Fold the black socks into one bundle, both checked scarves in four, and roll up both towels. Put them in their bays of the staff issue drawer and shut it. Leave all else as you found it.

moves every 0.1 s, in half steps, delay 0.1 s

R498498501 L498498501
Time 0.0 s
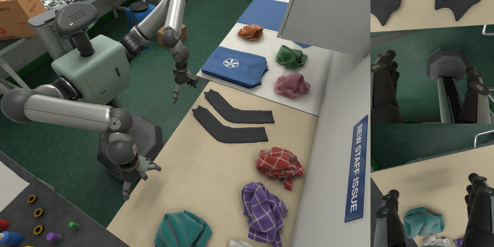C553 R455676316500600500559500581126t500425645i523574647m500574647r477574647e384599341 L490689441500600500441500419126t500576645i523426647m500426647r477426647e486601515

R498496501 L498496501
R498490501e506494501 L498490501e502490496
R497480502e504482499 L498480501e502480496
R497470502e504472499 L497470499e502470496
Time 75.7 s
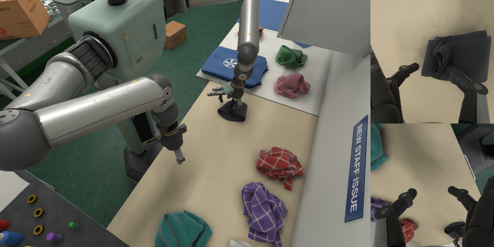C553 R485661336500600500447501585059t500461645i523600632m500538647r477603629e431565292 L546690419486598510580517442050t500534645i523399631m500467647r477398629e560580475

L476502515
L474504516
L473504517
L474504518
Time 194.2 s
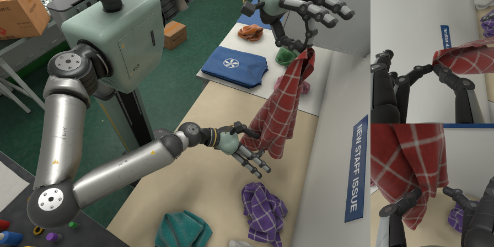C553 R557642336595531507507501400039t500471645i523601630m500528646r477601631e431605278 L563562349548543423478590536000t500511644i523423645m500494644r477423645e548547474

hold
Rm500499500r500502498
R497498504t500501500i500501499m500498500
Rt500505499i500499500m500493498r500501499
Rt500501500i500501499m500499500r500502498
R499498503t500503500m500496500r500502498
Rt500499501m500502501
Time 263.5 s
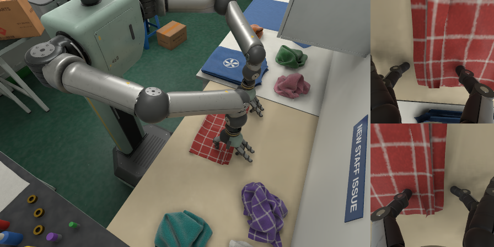C553 R542697360501600499594499466073t500452645i523602630m500542647r477602630e475600340 L566697419501600500410501544088t500555645i523397629m500449647r477402633e537596481

R496480497497500490500t500508500m500495500 Lt500494500
R495474494495500487500t500511500m500495500
R495474494495500487500t500510500m500495500 Lt500495500
R491480487496500488500t500505500m500495500 Lm500501500
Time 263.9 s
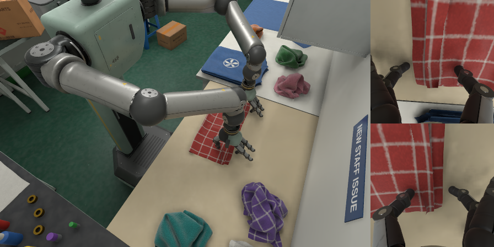C553 R542694359506600497594493466063t500458645i523602630m500538647r477601631e473596335 L566697419501600500410501544085t500552645i523397629m500449647r477402633e537596481

R485486481497500490500t500501500m500499500
R479490473498500492500t500506499i500499500m500489498r500500499
R474490464498500492500t500502500i500501499m500498500r500502498
R471492459495500491500t500504499i500501499m500494499r500502498 Lm500501500
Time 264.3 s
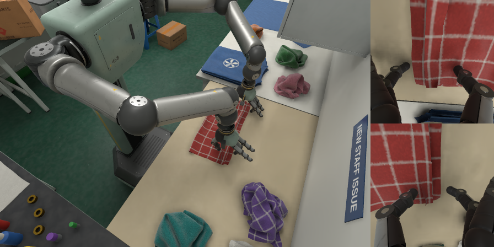C553 R539691355514599495593486466052t500463645i523601631m500533646r477600631e468594326 L566697419501600500410501544083t500550645i523397629m500450647r477402633e537596481

R470494459495500491500t500500501m500503501r500503498 Lt500498501
R476496467497500490500i500504497r500504496
R483496477497500490500r500503497
R489504488i500502498 Lt500499500
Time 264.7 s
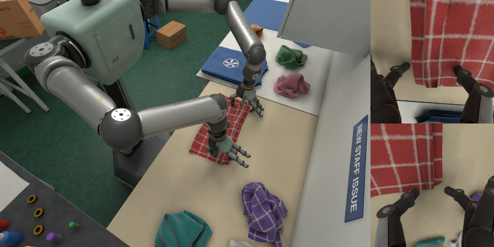C553 R534690347521598492592478466048t500465645i523601631m500531646r477601631e460594316 L566697419501600500410501544082t500550645i523397629m500450647r477402633e537596481

R495514496
R501520497
R502522499
R502516499 L498500501t500499500
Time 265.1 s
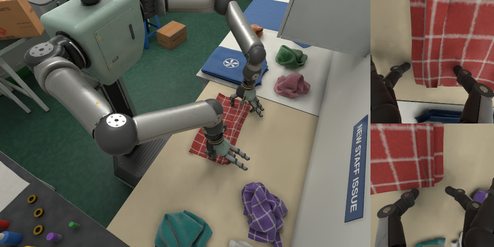C553 R533693345523597492591476467050t500465645i523603629m500532647r477603629e458595314 L566697419501600500410501544082t500550645i523397629m500450647r477402633e537596481

R504506498e505502506 Lt500500501
R505498497e509494509 Lt500501500
R505498497t500500499
R507498496
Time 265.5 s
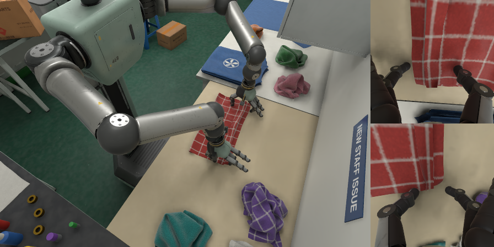C553 R534695344522597492591476467050t500465645i523603629m500532647r477603629e459596315 L566697419501600500410501544083t500551645i523397629m500450647r477402633e537596481

R507498496
R509498495
R511500494
R512500493 Lt500501500
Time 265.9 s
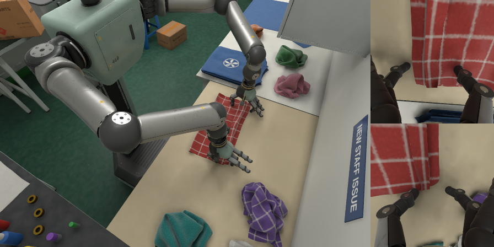C553 R536695344522597492591476467049t500465645i523603629m500532647r477603629e460596316 L566697419501600500410501544083t500551645i523397629m500450647r477402633e538596481

R512498493
R513498495
R515498494
R516498492
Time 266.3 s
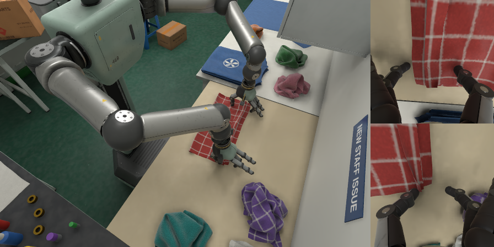C553 R540695342523597492591476467050t500465645i523603629m500532647r477603629e461596318 L566697419501600500410501544083t500551645i523397629m500450647r477402633e537596481

R516498492
R511500494 Lt500502500
hold
hold
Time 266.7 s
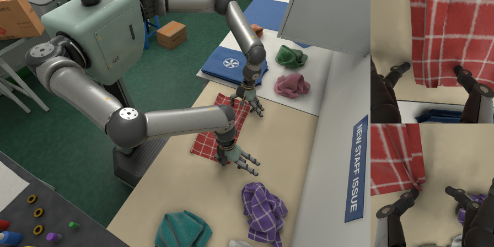C553 R543695341523597492591476467050t500465645i523603629m500532647r477603629e463596320 L566697419501600500410501544083t500551645i523397629m500450647r477402633e537596481

hold
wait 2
R500498500
hold
hold
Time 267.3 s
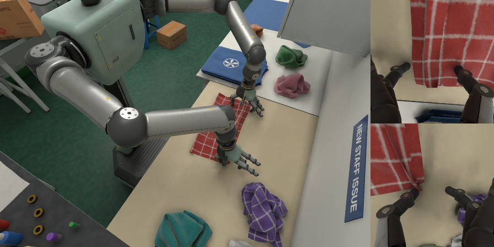C553 R544695341523597492591476467050t500465645i523603629m500533647r477603629e463596320 L566697419501600500410501544084t500552645i523397629m500450647r477402633e537596482

hold
R497498506
R495496512
R495496516
R497496515
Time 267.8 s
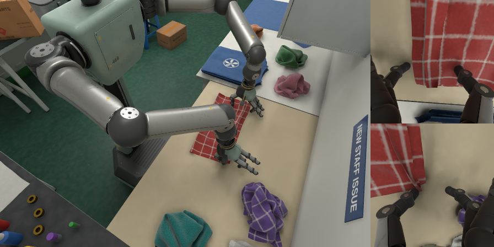C553 R543695342523597492591476467050t500465645i523603629m500532647r477603629e463596320 L566697419501600500410501544084t500552645i523397629m500450647r477402633e537596482

R500498513
R504498512
R506498511
R507498512
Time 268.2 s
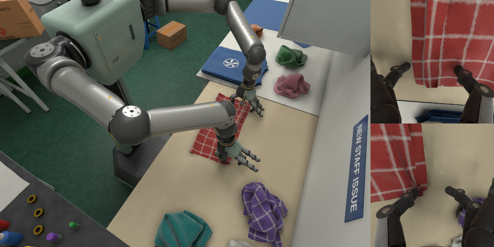C553 R544694345523597492591476467050t500465645i523603629m500533647r477603629e464597322 L566697419501600500410501544084t500552645i523397629m500450647r477402633e537596482

R505498513
R505498513
R507498512
R507498512
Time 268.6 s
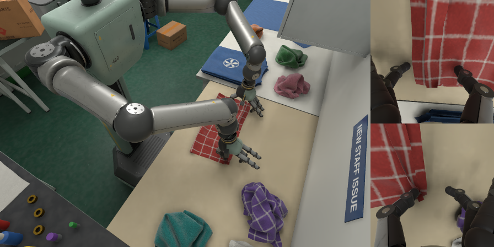C553 R546694348523597492591476467050t500465645i523603629m500532647r477603629e466597324 L566697419501600500410501544084t500552645i523397629m500450647r477402633e537596482

R505498513
R506498515
R506498515 Lt500502501
R506498515
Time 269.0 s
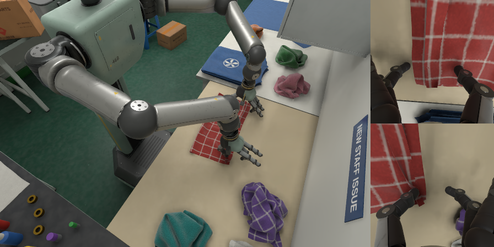C553 R548694351523597492591476467050t500465645i523603629m500532647r477603629e468598327 L566697419501600500410501544084t500552645i523397629m500450647r477402633e537596482

R505498513
R506500515e513500520 Lt500501500
R506500515e513498520 Le501500493
R506498515
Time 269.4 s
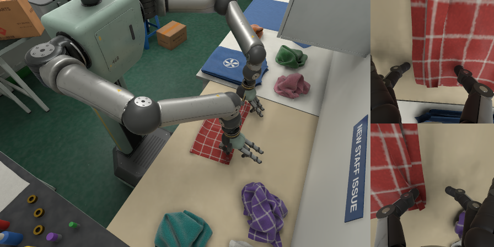C553 R549695354523597491591476467050t500465645i523603629m500533647r477603629e470598330 L566697419501600500410501544084t500552645i523397629m500450647r477402633e537596481

R506496515
R504498516
R506498515
R507498517
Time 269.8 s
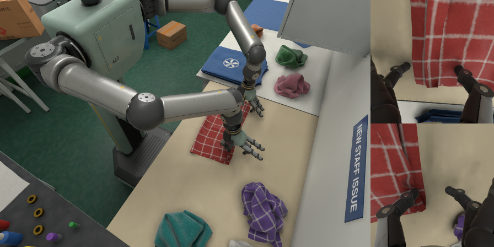C553 R551694358523597491591476467050t500465645i523603629m500533647r477603629e472597333 L566697419501600500410501544084t500552645i523397629m500450647r477402633e538595481

R505498518
R505500518
R505500518 Lt500500499
R504498516
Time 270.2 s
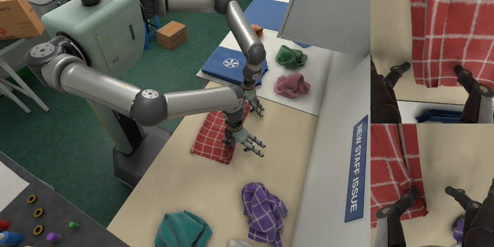C553 R553695362523597491591476467050t500465645i523603629m500533647r477603629e473598337 L566697419501600500410501544084t500552645i523397629m500450647r477402633e538595481

R503498510
R499498503
hold
hold
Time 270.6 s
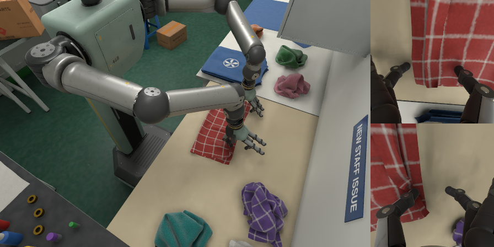C553 R554695363523597491591476467050t500465645i523603629m500533647r477603629e474598339 L566697419501600499410502544084t500552644i523397629m500450647r477402633e538595481

hold
Lm500499500
R497490499t500503500m500496500 L498494501t500496501m500503500
R497474499t500504500m500495500 L497482499t500495501m500505500
R497464499t500505500m500495500 L497470499
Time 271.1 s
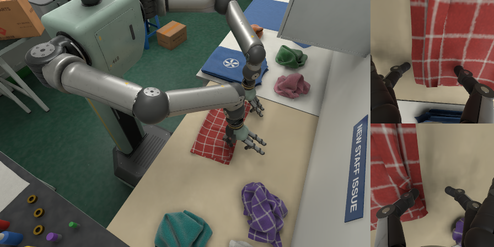C553 R554693363523597491591476467047t500466645i523603629m500531647r477603629e474598338 L566697419502600500410502544082t500551645i523397629m500451647r477402633e537595482

R495464498t500505500m500496500 L497468499t500497500m500505500
R494472497t500501500m500499500 L497470499t500498500
R495480496t500505499i500498502m500492498r500498502 L497472499t500498500
R495488494t500501500i500500499m500499500r500500501 L497474499499500498500t500495500m500504500
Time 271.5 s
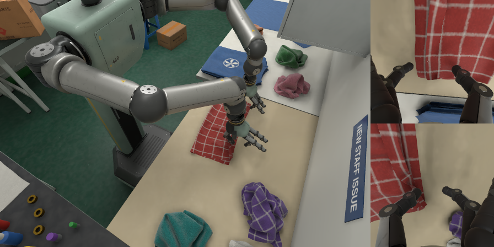C553 R553687363523597491591476467039t500470645i523603629m500527647r477603629e474594337 L566690419502600499410502544073t500547645i523397629m500456647r477402633e538592483

R493492490501496502500t500502500i500499500m500497500 L496476500498504496500t500492500m500507500
R489496488502494504500i500501499m500503501 L496476500496506493500t500490500m500505500
R485498485502494504500 L495478503496506493500t500495500m500505500e499482516
R481498481502494504500m500502500r500501499 L495478503496506493500t500496500m500505500e499482519
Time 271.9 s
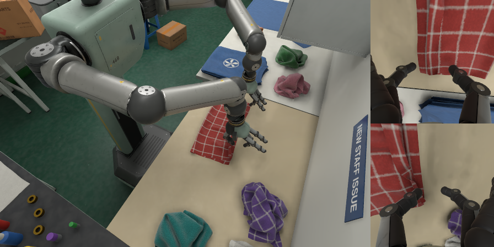C553 R552686361521597493592477469035t500472644i523602629m500525647r477601630e473593335 L566686419505600497412506547060t500540645i523397629m500462647r477402633e537590486

R479498477502494504500e493492483 L495478503496506493500t500499500m500501500
R475500475500494504500r500502498 L493480504496506493500t500493499i500502502m500510499r500496497
R473496471499494503500 L493478504495508491500t500499500i500501500m500501500r500495496
R470498468502494504500 L492484506496508493500t500498500m500502500
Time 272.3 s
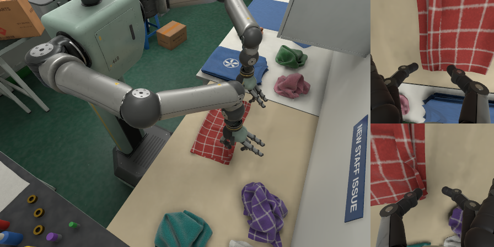C553 R548686356519598494594480474036t500472644i523603629m500526647r477601631e471591331 L566681420511599494415512551050t500536645i523398629m500468646r477401632e537586491

R468496465502494504500 L492482506496506493500t500499500i500499499m500498500
R474498473502494504500 L493486504497504495500m500499500
R486500487
hold
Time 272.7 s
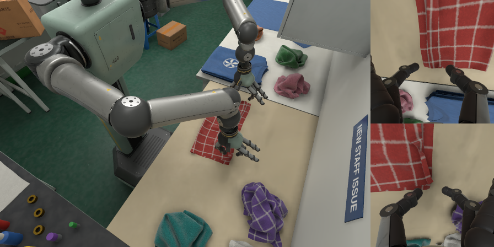C553 R542685350517599496596483477036t500472644i523603629m500526646r477601631e466591324 L564678421515598491418517554050t500535645i523397629m500467646r477398630e536585496

hold
hold
hold
R503508501501504506500t500501500m500498500r500502498
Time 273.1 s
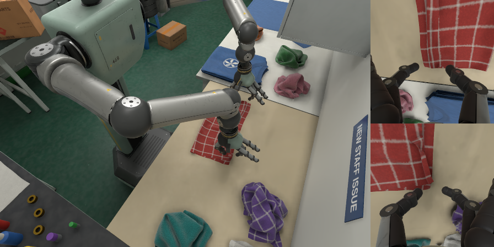C553 R542686350517599496596483477036t500472644i523603629m500526646r477601631e466591323 L565679421514598491418517554050t500535645i523397629m500467646r477398630e536585496

R507520501503508514500t500500501m500499500
R510526502505512518500t500505499i500498502m500491498r500501499 L498498501
R508524503506512520500t500501500i500500501m500499500r500502498
R504522503506512520500t500502500m500498500
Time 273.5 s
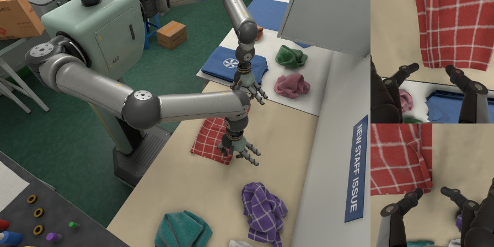C553 R545690350506600498595494471030t500474645i523602629m500522646r477600631e471594331 L565678421514599491418517554050t500535645i523397629m500467646r477398630e536585496

R501518502506510515500t500508498i500498502m500490497r500500499
R498516501504506507500t500500501i500500499m500501501r500503497e522514554
R497514499t500500501m500503501e510506528
R496512497r500504496e507508517
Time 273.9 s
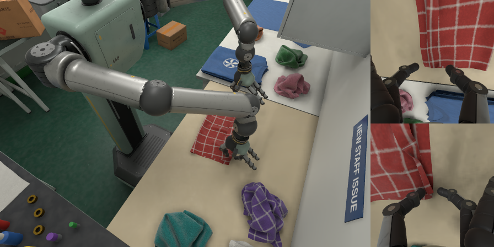C553 R546694350497600501594504465024t500477644i523600631m500519645r477598633e477598345 L565678422514598491417517554050t500535645i523397629m500467646r477398630e536585496

R493514499i500502498r500504496e505514513
R496510500500500500500i500502498e503514514
R496510500r500504496
hold
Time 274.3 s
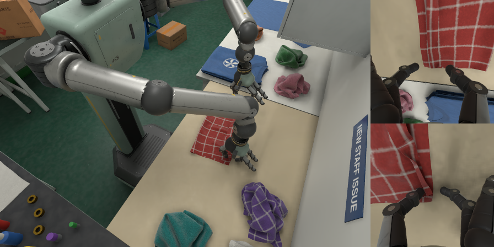C553 R546697350497600501594503465029t500475645i523598633m500522646r477598633e477599347 L564679421514599491418517554050t500535645i523397629m500467646r477398630e536585496

Ri500505496
Rr500504496
Ri500503497
Rt500502500i500503497m500500501
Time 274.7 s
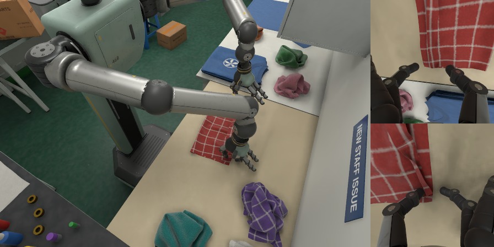C553 R546697350497600501594503465029t500475645i523600631m500522646r477598633e478600347 L564678421515598491418517554050t500535645i523397629m500467646r477398630e536585496

R492504502t500504499i500502498m500497500
Rt500507498i500501499m500492498r500502498
R489504501t500513496i500499501m500482494r500499500
R489504501t500514495i500496503m500480493r500497502
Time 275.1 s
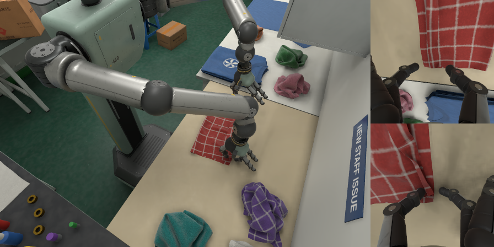C553 R546697350497600501594504465021t500479644i523598633m500518645r477597634e477600347 L565678421514598491418517554050t500535645i523397629m500467646r477398630e536585496

R491502500t500518493i500495504m500478490r500496503
R492500502t500512496i500494505m500488495r500497502
R490498503t500509498i500493505m500492498r500498501
Rt500507499i500496503m500494499
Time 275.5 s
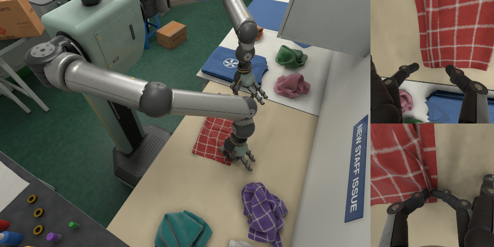C553 R545698351497600501594504465000t500488642i523593638m500505641r477589640e477599345 L565678421514599491418517554050t500535645i523397629m500467646r477398630e536585496

R491500500t500505499i500497502m500495499
Rt500503499m500498500r500503498
Rt500502500m500500501
Rt500500501m500502502r500505497
Ri500502498r500507495
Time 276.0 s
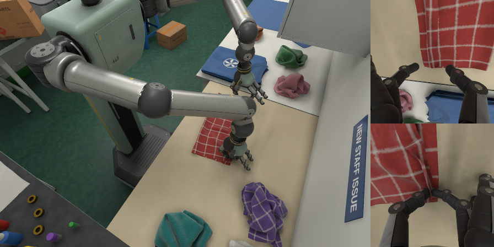C553 R544697351497600501594503465000t500489643i523588640m500506642r477585643e476599344 L565678421515598491418517554050t500535645i523397629m500467646r477398630e536585496

Rt500503499i500501499m500498500r500506496
Rt500504499i500499500m500494499
Rt500509496i500497502m500487494
Rt500515493i500496503m500480489r500502499
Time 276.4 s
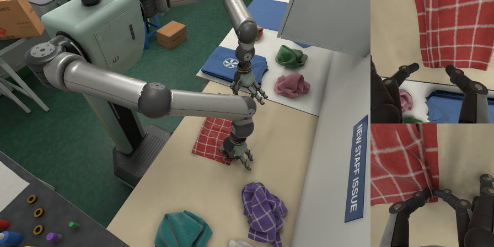C553 R544697351497600501594504465000t500489643i523589640m500507644r477589640e476599344 L565678421515598491418517554050t500535645i523397629m500467646r477398630e536585496

Rt500519490i500495503m500474484
Rt500519490i500497501m500473484r500499500
Rt500519490i500500499
Ri500498501r500497502
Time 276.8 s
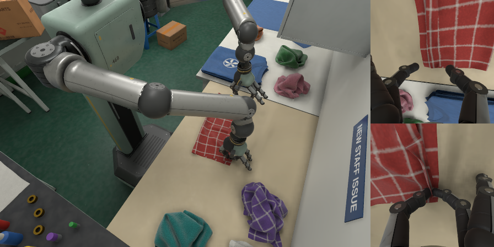C553 R544697351497600501594504465000t500490643i523583643m500507644r477590639e476599344 L565678421514598491418517554050t500535645i523397629m500467646r477398630e536585496

Ri500495502r500494503
Rt500519490
Rr500497502
Ri500498501r500496502
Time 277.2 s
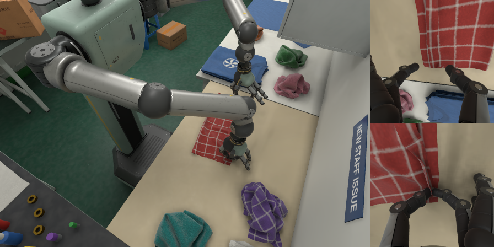C553 R544697351497600501594504465000t500490643i523580644m500507644r477584642e476599344 L565678421514598491418517554050t500535645i523397629m500467646r477398630e536585496

hold
Rr500499500
R496498500r500499500 L498496501497500499500t500498500m500501500
R494482501497498495500r500498501 L499482512489494501500t500495500m500505500
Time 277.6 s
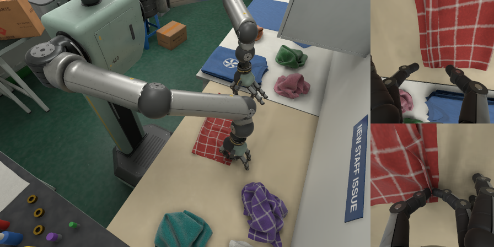C553 R544697351497600501594503465000t500490643i523579645m500507644r477581644e476599344 L565678421515598490418517554050t500535645i523397629m500467646r477398630e536585496

R493462504496496488500r500497501 L499466523480486501500
R494448505495496487500r500497501 L497458529474482502500t500494499i500502501m500509498r500500499
R493446508495496487500 L496462527475482504500t500499500i500500501m500501500r500499499
R495446507497494486500 L499464523475482504500t500497499m500504499
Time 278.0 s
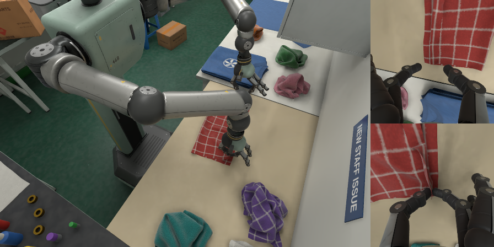C553 R543689352504600498595495468000t500490643i523578645m500507644r477578645e473594335 L565672426515596477412523542038t500530645i523399630m500474646r477400631e532585509

R496450505497494486500 L498468517475484504500t500500501m500498501
R495448503495496487500 L496470514475484504500r500497497
R495446507495496487500e485464481 L494472510477484503500
R495444507498496488500 L495472507479486502500r500497497
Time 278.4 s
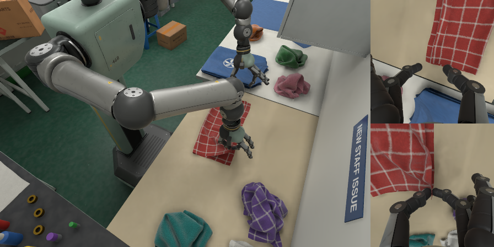C553 R543678353515599495595485472000t500490643i523578645m500507644r477577645e468587327 L565665430516591462407527526039t500530645i523398629m500473646r477400631e525587523

R495444507498494488500 L493474504483488502500
R497442506498494488500 L493476499485490501500
R497442508498496488500 L492476497485490501500
R496440509498496488500 L492476497485490501500
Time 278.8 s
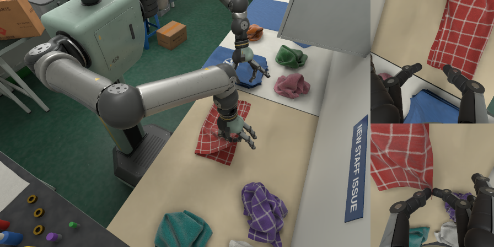C553 R542666355524597494594475476000t500490643i523578645m500507644r477577645e464580322 L564659430518586452405528514040t500530645i523398629m500472646r477400631e520588531

R495438512498494488500 L492476497485490501500
R497438511498494488500e485466492 L490478498486490503500
R497438511498496488500 L491480496486490503500
R497438511498496488500 L490480494485490501500
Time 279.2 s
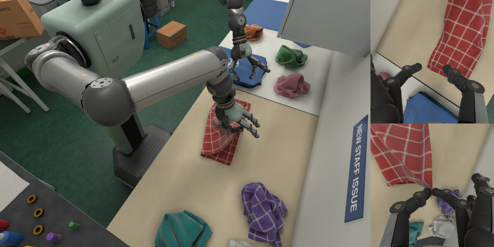C553 R542653358534594494592466480000t500490643i523578645m500507644r477577645e460573319 L563655430521580444404527503040t500530645i523398629m500472646r477400631e515589537

R498438510498494488500 L492480493485490501500
R498436510498494488500 L492482493485490501500
R496434509498496488500 L489482492485488501500
R496434509498496488500m500472483 L489484492485488501500
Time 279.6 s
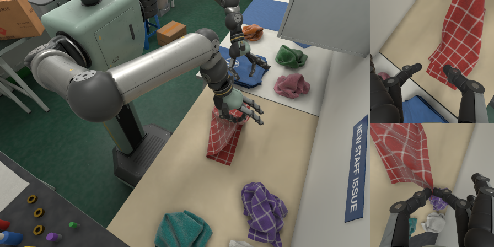C553 R542640360542590494589457484000t500490643i523578645m500507644r477577645e456567317 L561651428524574437404526493040t500530645i523398629m500472646r477400631e511590541

R497438506496494488500e484468499 L491486491485490501500
R498436505497494486500 L491486491486490503500
R496434505497496486500 L491488491486490503500
R495436503498496488500 L490488489485490501500
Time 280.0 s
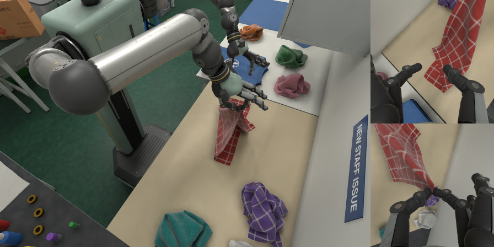C553 R543626362551586494585448488000t500490643i523578645m500507644r477577645e452560316 L560648426528567431404522482040t500530645i523398629m500472646r477400631e508591544

R496436502498496488500 L490490489485490501500
R497436499498496488500 L490490489487492500500
R496438500499496485500e476476492 L490492489489492501500
R496438500501496484500 L492492489489492501500
